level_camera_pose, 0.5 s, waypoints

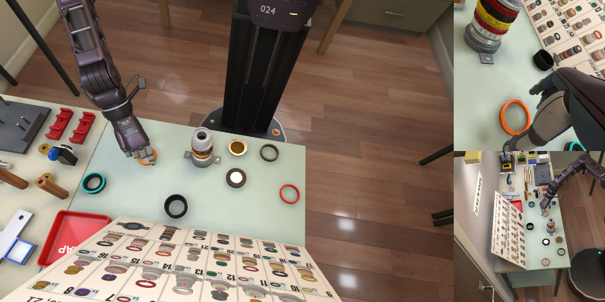R -169 584 294, 0 100 0, 54 0 -84, 51, tips 13 -5 104, 13 81 106, 5 37 63, -8 34 55, -18 33 50. Base. Camera 621, 7 89 45, 100 -8 0
R458646323500600500554500416051t500500500i500500500m500500500r500500500l500500500 B500500500

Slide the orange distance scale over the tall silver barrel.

R458646323499600500554501416081t500495499i507508498m500551542
